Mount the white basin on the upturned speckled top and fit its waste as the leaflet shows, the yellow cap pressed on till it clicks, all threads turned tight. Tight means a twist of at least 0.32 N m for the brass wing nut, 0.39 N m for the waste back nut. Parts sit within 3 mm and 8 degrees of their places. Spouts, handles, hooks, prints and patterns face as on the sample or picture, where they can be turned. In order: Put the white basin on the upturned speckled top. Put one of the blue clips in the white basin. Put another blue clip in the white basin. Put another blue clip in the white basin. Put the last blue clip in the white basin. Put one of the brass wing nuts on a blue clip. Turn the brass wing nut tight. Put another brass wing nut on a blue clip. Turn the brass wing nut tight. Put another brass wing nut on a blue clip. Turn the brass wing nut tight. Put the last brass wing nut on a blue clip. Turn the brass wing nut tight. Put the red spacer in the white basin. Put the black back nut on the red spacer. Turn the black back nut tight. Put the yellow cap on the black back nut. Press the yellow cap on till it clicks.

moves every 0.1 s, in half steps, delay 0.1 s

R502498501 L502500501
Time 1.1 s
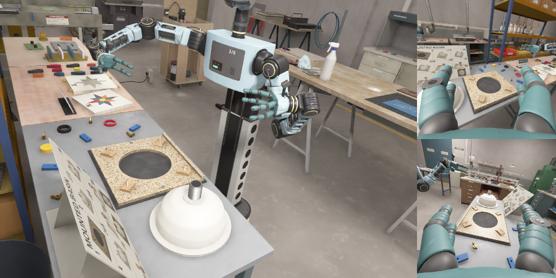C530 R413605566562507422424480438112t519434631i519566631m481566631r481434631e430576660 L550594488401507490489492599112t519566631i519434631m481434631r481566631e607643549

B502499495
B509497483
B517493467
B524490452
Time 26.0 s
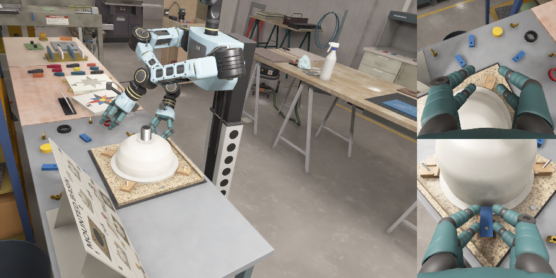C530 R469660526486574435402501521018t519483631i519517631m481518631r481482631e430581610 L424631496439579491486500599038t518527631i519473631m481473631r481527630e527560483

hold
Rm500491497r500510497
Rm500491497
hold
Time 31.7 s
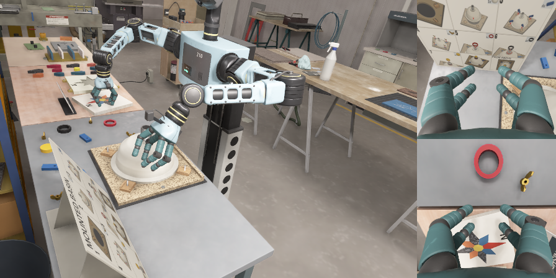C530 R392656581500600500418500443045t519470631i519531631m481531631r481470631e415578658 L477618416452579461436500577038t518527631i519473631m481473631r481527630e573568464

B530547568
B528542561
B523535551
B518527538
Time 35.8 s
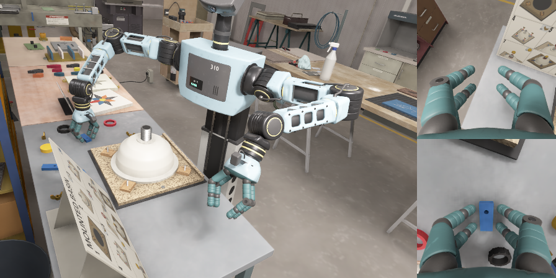C530 R389671528500600500435500424035t519475631i519525631m481525631r481474631e406582594 L526617381464579450419500558038t518527631i519473631m481473631r481527630e611568450

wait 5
R502500500
hold
Ri500501500
hold
hold
R500500502t500505500i500496500m500496500r500505500
R501500504
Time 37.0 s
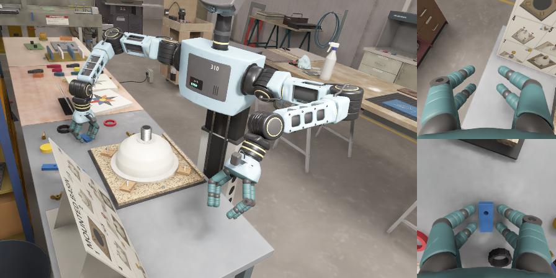C530 R389672527500600500435500424035t519475631i519525631m481525631r481474631e406582593 L526617381464579450419500558038t518527631i519473631m481473631r481527630e610568450

Rt500505500i500495500m500496500
Rt500505500i500495500m500496500r500505500
Ri500495500m500496500r500505500
Rt500501500i500499500m500499500r500501500
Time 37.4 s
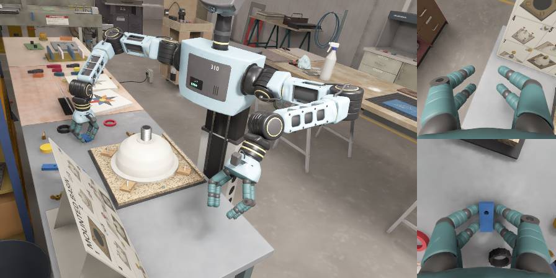C530 R389672528500600500435500424025t519480631i519521631m481521631r481479631e406582594 L526617381464579450419500558038t518527631i519473631m481473631r481527630e610568450

Rt500507498i500489497m500490497r500510497
R500498502t500513495i500480492m500481492r500519492
R504482499500498500500t500517493i500475489m500475489r500525489
R512460497
R532436488500496500500
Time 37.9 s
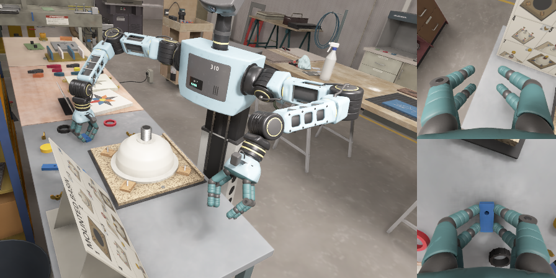C530 R389671528500600500435500424019t519483630i519518631m481518630r481483630e406582594 L526618381464579450419500558038t518527631i519473631m481473631r481527630e610568450

R555418480500494500500i500476489
R577408471500490500500
R590404466500488500500
R600406461502488500500
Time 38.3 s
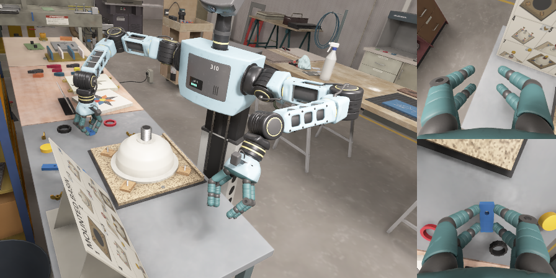C530 R396659525500600500437500422018t519484630i519518631m481518630r481483630e407581597 L526617381464579450419500558038t518527631i519473631m481473631r481527630e611568450

R605410460502488500500
R609414457502488500500
R613418456502488500500
R615422455502488500500e481458422
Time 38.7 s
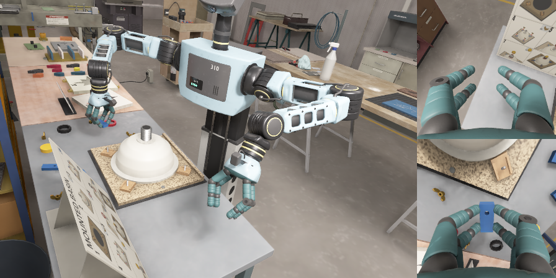C530 R412644518499600500443500418018t519484630i519518631m481518630r481483630e405578593 L526617381464579450419500558038t518527631i519473631m481473631r481527630e610568450

R617426455501486498500e484452411
R621432454501486498500e490444400
R622436454501486498500e496442392
R626442453501486498500e504444384
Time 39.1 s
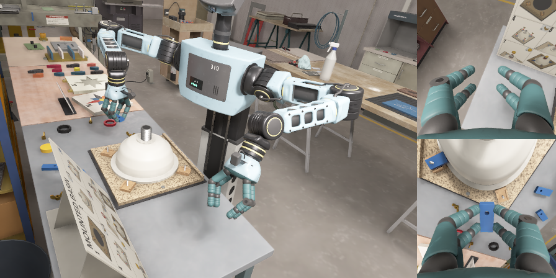C530 R431632510499600501449501414018t519484630i519518630m481518630r481483630e402571580 L526617381464579450419500558038t518527631i519473631m481473631r481527630e610568450

R628448450500486498500e517444376
R630458450500486498500e528450370
R634468449500486498500e539454367
R636480448500486498500e551462364
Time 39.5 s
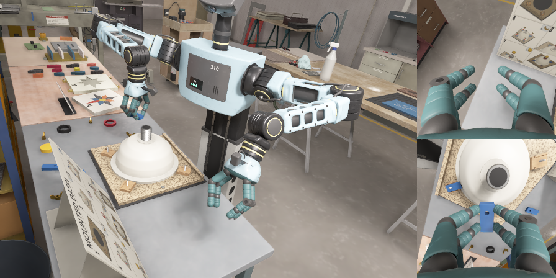C530 R451623501499600502456501410018t519484630i519518630m481518630r481483630e404561560 L526618381464579450419500558038t518527631i519473631m481473631r481527630e610568450

R636496448500484498500e562472365
R634516451499484496500e571486369
R630536452499486496500e577500376
R619562456499486496500
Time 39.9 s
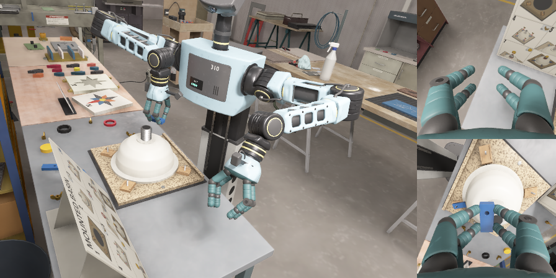C530 R472622492498600502464501407018t519484630i519518630m481518630r481483630e413556537 L527618380464579450419500558038t518527631i519473631m481473631r481527630e611568450

R606584462497486497500
R587604470497488497500
R569618477495488497500
R550618484495490497500
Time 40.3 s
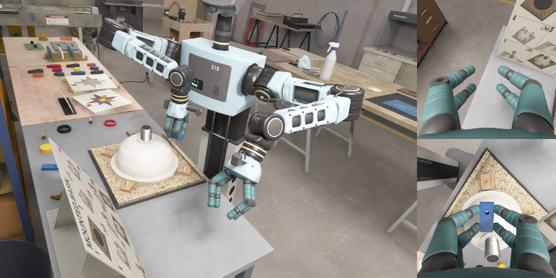C530 R490634485499600502471502404018t519484630i519518631m481518630r481483630e426560520 L527618380464579450419500558038t518527631i519473631m481473631r481527630e611568450

R533610492495490497500
R522588497496490499500
R512566499498490499500
R506540501
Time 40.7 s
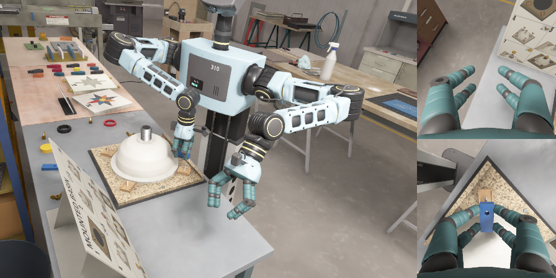C530 R497651482499600501476501403018t519484630i519518631m481518630r481483630e432569512 L527618380464579450419500558038t518527631i519473631m481473631r481527630e611568450

hold
hold
hold
hold
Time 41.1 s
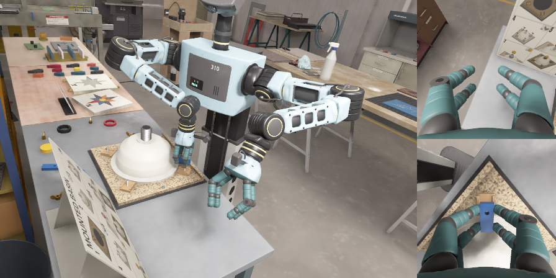C530 R497657482500600500479500402018t519484630i519518631m481518630r481483630e433572511 L527618380464579450419500558038t518527631i519473631m481473631r481527630e611568450

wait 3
R499500504
hold
hold
R499498502
hold
hold
R499504504498498499500
R498508507t500514494
R498512507
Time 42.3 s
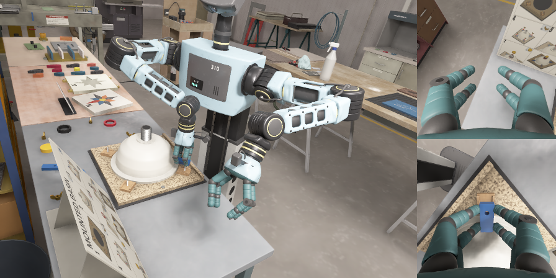C530 R497657482500600500479500402018t519484630i519518630m481518630r481483630e433572511 L527618380464579450419500558038t518527631i519473631m481473631r481527630e611568450

R497514505500498500500
R499514502
R500516502
R500516502
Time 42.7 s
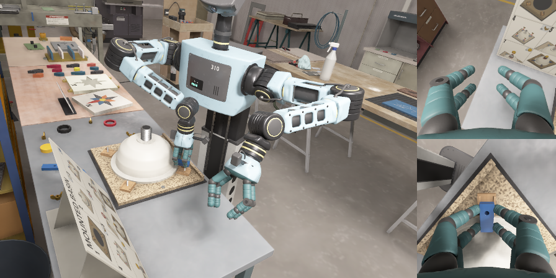C530 R497659483500600500480500402018t519484630i519518631m481518630r481483630e433573511 L527618381464579450419500558038t518527631i519473631m481473631r481527630e611568450

R501518504e505502497
R499518504
R499518504
R499514502
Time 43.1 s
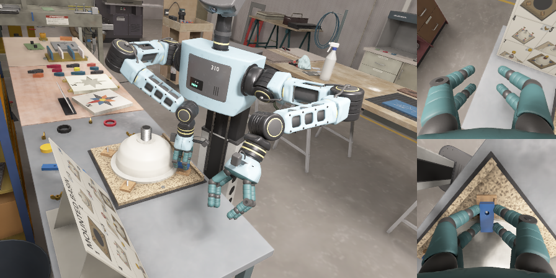C530 R497662483500600500481500402018t519484630i519518631m481518630r481483630e434574510 L527618381464579450419500558038t518527631i519473631m481473631r481527630e611568450

R500512502
R500508502
hold
hold
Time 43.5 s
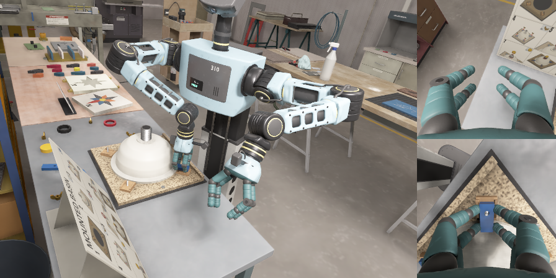C530 R497664482500600500481500402018t519483630i519518630m481518630r481483630e434575510 L527618380464579450419500558038t518527631i519473631m481473631r481527630e611568450

Rt500511496i500482492m500482493r500517493
R499504504t500504499i500494498m500494498r500506498
Rt500499500i500501500m500501500r500499500
Rt500496500i500503500m500503500r500497500
Rt500494500i500504500m500504500r500495500
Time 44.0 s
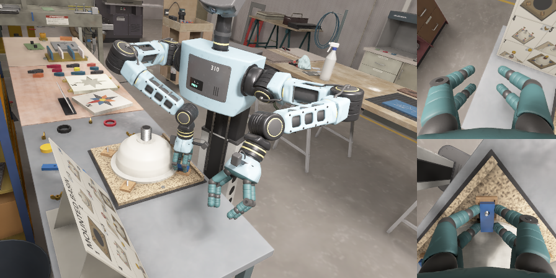C530 R497664483500600500481500402020t519484630i519520631m481519630r481482630e434575510 L527618380464579450419500558038t518527631i519473631m481473631r481527630e611568450

Rt500486501i500511500m500512500r500487500
Rt500486501i500512500m500510500r500489500
R500496502t500492501i500512500
R500474500500504500500i500504500m500503500r500497500
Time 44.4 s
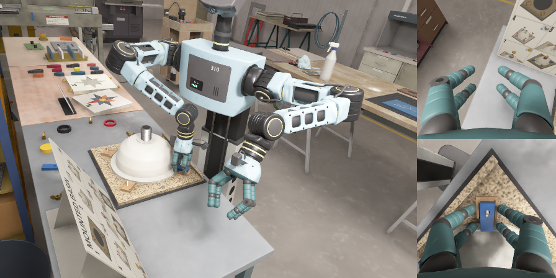C530 R497665483500600500481500402040t519472631i519528631m481528631r481473631e434575510 L527618380464579450419500558038t518527631i519473631m481473631r481527630e611568450

R498448499500510500500i500500501
R491424490498530500500
R485410479498552500500i500498500
R472410472496572501500i500499500
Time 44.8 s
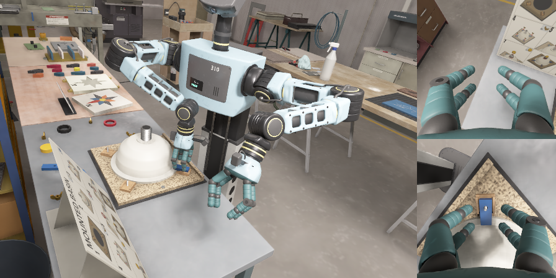C530 R497658482500600499475500403047t519469631i519532631m481530631r481470631e433572511 L527618380464579450419500558038t518527631i519473631m481473631r481527630e611568450

R463418466496586501500
R455430466496594499500
R449442467498596499500
R441454471498598499500
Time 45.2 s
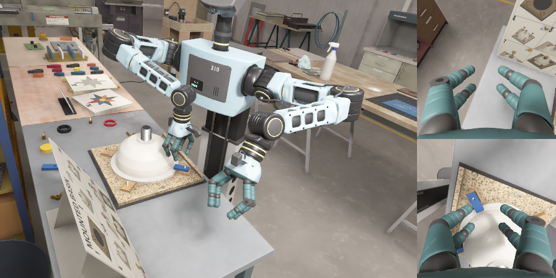C530 R491645476499600497435498424046t519469631i519531631m481530631r481470631e430565515 L527618380464579450419500558038t518527631i519473631m481473631r481527630e611568450

R438462472498598499500e478474526
R434470475498598499500
R431476478496598499500
R427482481497598497500
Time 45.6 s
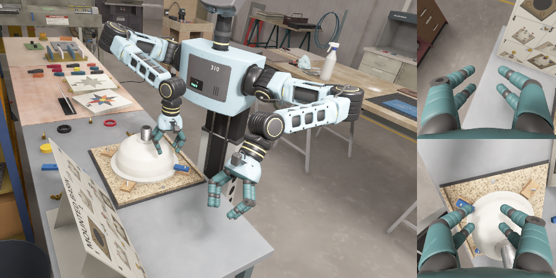C530 R482638471499600497405498470046t519469631i519531631m481530631r481470631e425561520 L527617380464579450419500559038t518527631i519473631m481473631r481527630e611568450

R426486483497598497500
R424492486497598497500
R423494488498598499500e480490528
R421498490498598499500e480492528
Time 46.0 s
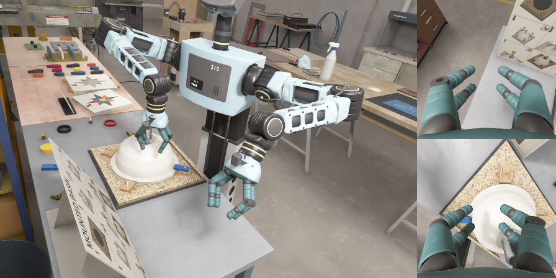C530 R470635468499600496403500525046t519469631i519531631m481530631r481470631e421559525 L527618380464579450419500559038t518527631i519473631m481473631r481527630e611568450

R420500491497598497500e480494528
R418504493497598497500e480498528
R417508496499598496500e481500525
R415510496499598496500
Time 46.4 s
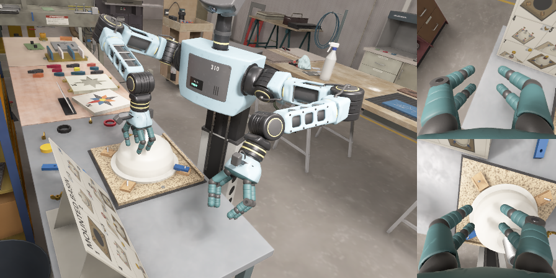C530 R457635466499600495431503573046t519469631i519531631m481530631r481470631e417558530 L527618380464579450419500559038t518527631i519473631m481473631r481527630e611568450

R415510498499598496500
R415514498499596496500
R416516500499596496500
R414518502500596498500
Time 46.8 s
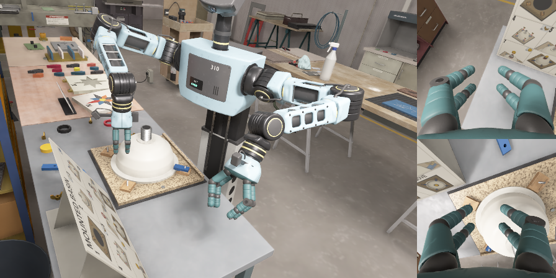C530 R443637465499600496480504598046t519469631i519531631m481530631r481470631e414559534 L527618380464579450419500559038t518527631i519473631m481473631r481527630e611568450

R414520502500598498500
R415522504500596498500
R415522504499596496500e492508510
R413524507499596496500
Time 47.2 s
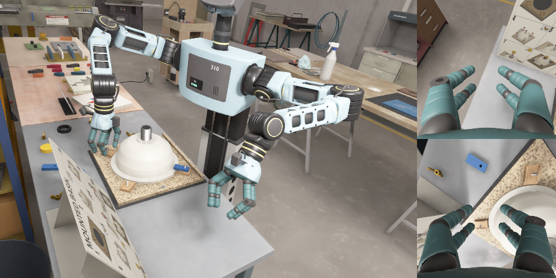C530 R429641465499600496535504594046t519469631i519531631m481530631r481470631e411561537 L527618380464579450419500558038t518527631i519473631m481473631r481527630e611568450

R413524507500596498500
R414526509500596498500e489526505
R414528509500596498500e487536505
R416530508500596498500
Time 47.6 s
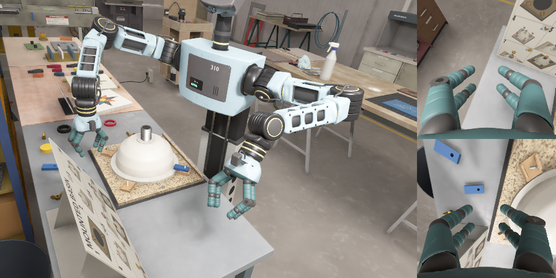C530 R414645465499600497579503562046t519469631i519531631m481530631r481470631e410563539 L527618381464579450419500558038t518527631i519473631m481473631r481527630e611568450

R416530510501596498500
R418530510501598498500
R418532512502598500500
R420532511500598500500e498540490
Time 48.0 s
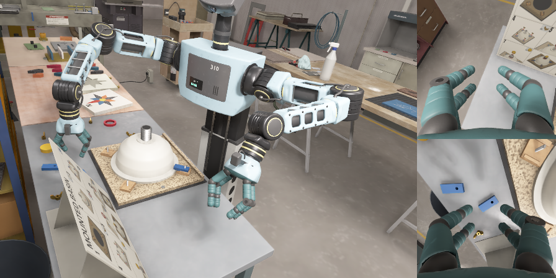C530 R400650467500600498599500511046t519469631i519531631m481530631r481470631e409568539 L526618381464579450419500558038t518527631i519473631m481473631r481527630e611568450

R422534511500596500500
R425534512500596500500
R431532513500592500500
R451522510500568500500
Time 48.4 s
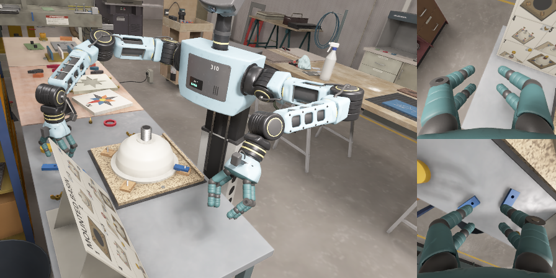C530 R387655468500600499590500457046t519469631i519531631m481530631r481470631e408574538 L526618381464579450419500558038t518527631i519473631m481473631r481527630e611568450

hold
hold
hold
hold
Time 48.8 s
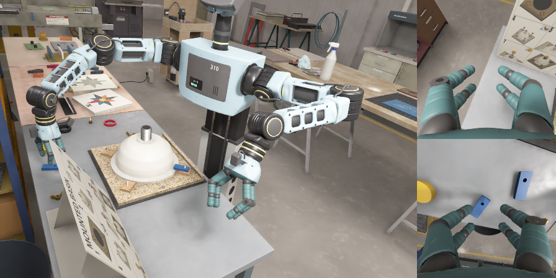C530 R381658469500600499574500432046t519469631i519531631m481530631r481470631e409577536 L526618381464579450419500558038t518527631i519473631m481473631r481527630e611568450

hold
R481510505500530500500
R465520507500562500500
R456526507502580500500
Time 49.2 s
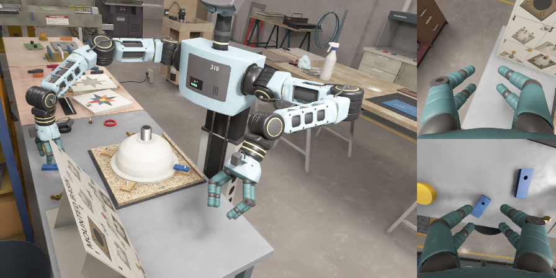C530 R380659469500600499568500427046t519469631i519531631m481530631r481470631e409578536 L526618381464579450419500558038t518527631i519473631m481473631r481527630e611568450

R460524506500578500500
R472518505500564500500
R483512504500550500500
R491506504500532502500
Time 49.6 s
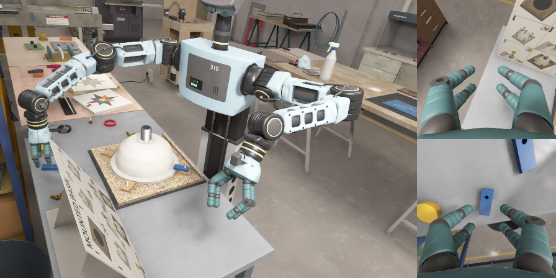C530 R373663469500600500532500405046t519469631i519531631m481530631r481470631e412583532 L526618380464579450419500558038t518527631i519473631m481473631r481527630e611568450

hold
hold
hold
hold
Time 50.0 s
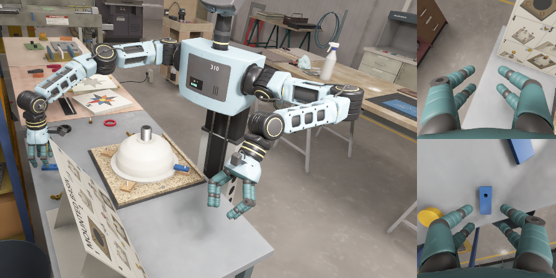C530 R373664470500600500522501403046t519469631i519531631m481530631r481470631e412584531 L526618381464579450419500558038t518527631i519473631m481473631r481527630e611568450

hold
hold
R503498503
R503498505
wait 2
R503498503
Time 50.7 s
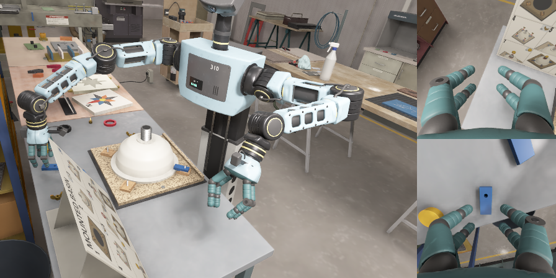C530 R373664470499600500522500403046t519469631i519531631m481530631r481470631e412584531 L526618381464579450419500558038t518527631i519473631m481473631r481527630e611568450

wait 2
R512506505t500505500i500495500m500496500r500504500
R521512509498502499500
R528518512m500496500
R528520512t500504499i500493498m500493499r500507499
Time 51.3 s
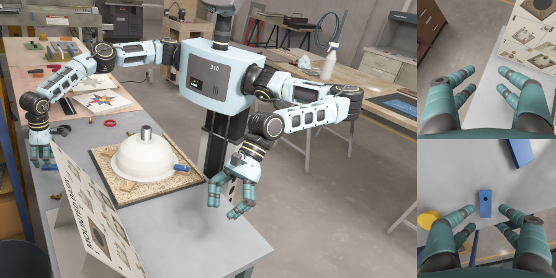C530 R375665470500600500522500402038t519473631i519527631m481528631r481473631e411583532 L526618380464579450419500558038t518527631i519473631m481473631r481527630e611568450

R521526509t500501500i500499500m500498500r500501500
R512530507
R505526505
R503520503
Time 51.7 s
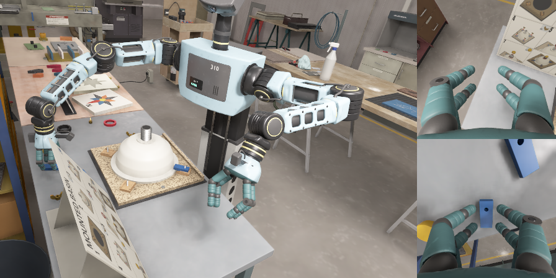C530 R378669471500600500522500402034t519475631i519525631m481525631r481475631e410584534 L526618381464579450419500558038t518527631i519473631m481473631r481527630e611568450

hold
hold
hold
hold
R500500502t500505500i500495500m500496500r500504500
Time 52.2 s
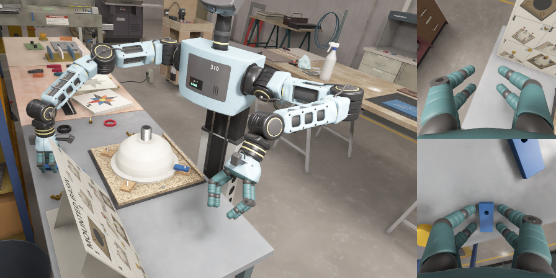C530 R378671471500600499522499402035t519475631i519526631m481525631r481474631e411585534 L526618381464579450419500558038t518527631i519473631m481473631r481527630e611568450

R499502502500502500500
Rt500505500i500495500
Rt500505500i500495500m500496500r500504500
Ri500495500m500496500r500504500
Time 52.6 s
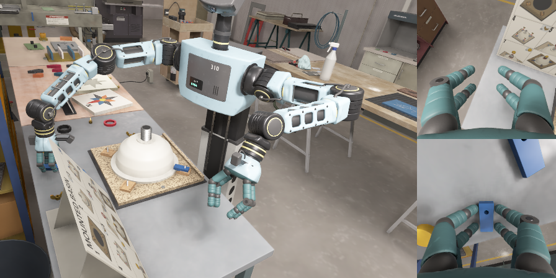C530 R378672471500600500521500402026t519479631i519521631m481521631r481478631e411586534 L527617381464579450419500558038t518527631i519473631m481473631r481527630e611568450

hold
Ri500498499m500500501r500500501
R501500504500498502500t500507497i500489496m500491497r500509497
R503486503500494502500t500514495i500480492m500481493r500519493
R505470505500484500500t500517493i500475488m500476489r500524489
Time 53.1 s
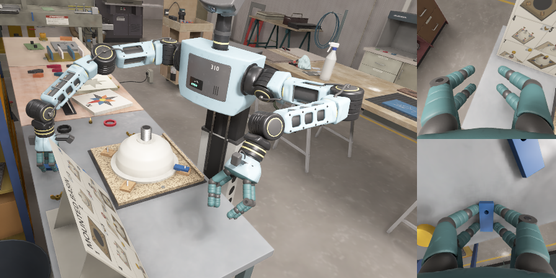C530 R378671471500600500521500402021t519481631i519519631m481519631r481481631e411586533 L527618381464579450419500558038t518527631i519473631m481473631r481527630e611568450

R515458509500462500500
R524454515500442500500
R533458519500422500500
R541462523502412500500e481476542
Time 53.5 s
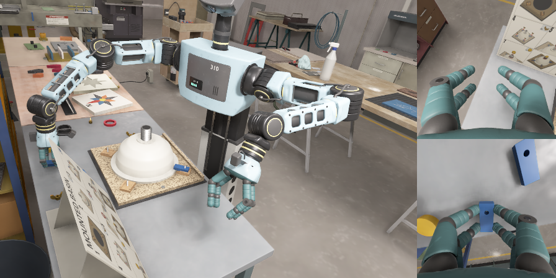C530 R379666472500600500538500407018t519483630i519517630m481517630r481483630e409581537 L526618380464579450419500558038t518527631i519473631m481473631r481527630e611568450

R545466526502408500500e482480544
R548468527502406500500e484482543
R552470528501406498500e487480538
R555474532501406498500e489480538
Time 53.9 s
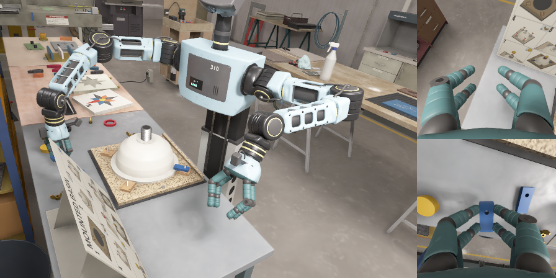C530 R386661475499600500578501437018t519483630i519517630m481517630r481483630e406576544 L526618381464579450419500558038t518527631i519473631m481473631r481527630e611568450

R558476535501406498500e489482540
R560480537500406498500e491482537
R563482538500406498500
R565484540500406498500
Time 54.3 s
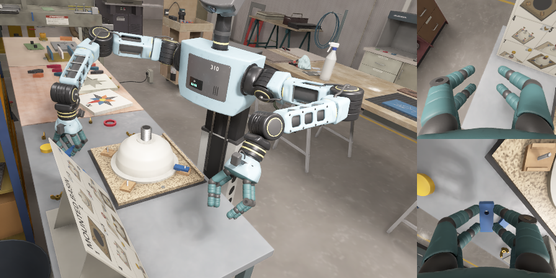C530 R396657480499600500599501487018t519483630i519517630m481517630r481483630e403573551 L526617381464579450419500559038t518527631i519473631m481473631r481527630e611568450

R568486543502406500500
R570488543502406500500
R573492544502408500500
R573496544500408498500
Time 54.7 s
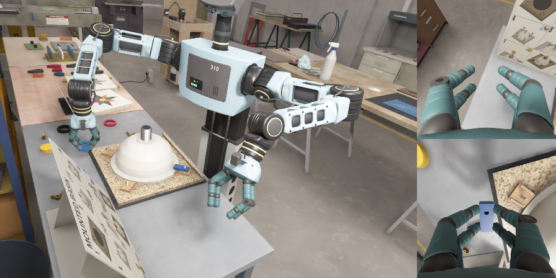C530 R406654487499600500592501539018t519483630i519517630m481517630r481483630e402571558 L526618381464579450419500558038t518527631i519473631m481473631r481527630e611568450

R571500544500408498500
R566504543500410498500e497496523
R557508540502416500500
R547510532502426500500
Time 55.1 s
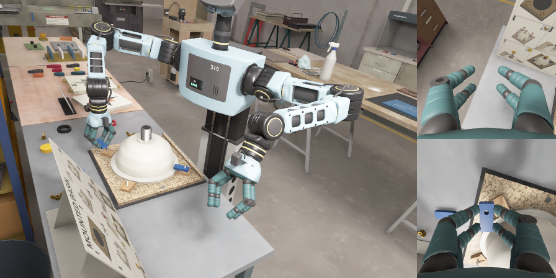C530 R418654493499600500560501580018t519483630i519517630m481517630r481483630e402571563 L526617381464579450419500558038t518527631i519473631m481473631r481527630e611568450

R532512523502440500500
R522510515500456498500
R513506509500474498500
R505504505
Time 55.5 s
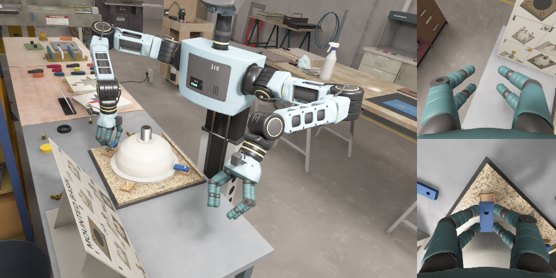C530 R424656497499600500526500596018t519483630i519517630m481517630r481483630e402571564 L526618381464579450419500558038t518527631i519473631m481473631r481527630e611568450

hold
R500500502500498500500
hold
hold
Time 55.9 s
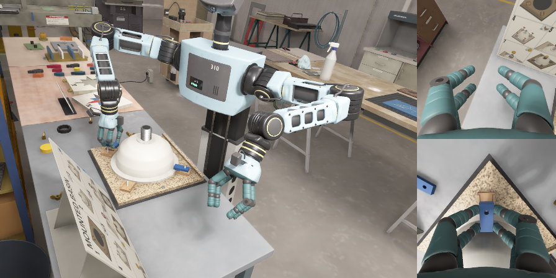C530 R425657498500600500521500598018t519483630i519517630m481517630r481483630e402571564 L526618381464579450419500558038t518527631i519473631m481473631r481527630e611568450

R500508502
R499516502500498500500
R499522502
R498520500
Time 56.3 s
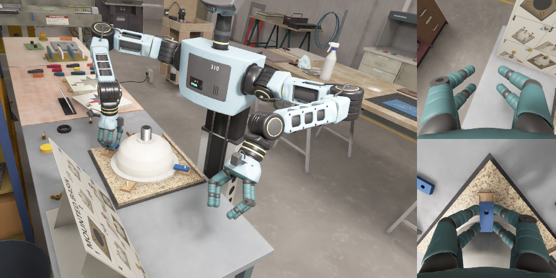C530 R425658498500600500520500598018t519483630i519517630m481517630r481483630e402572564 L526618381464579450419500558038t518527631i519473631m481473631r481527630e611568450

R500518500
R500518502
R500518502e499518496
R500518502e498520500
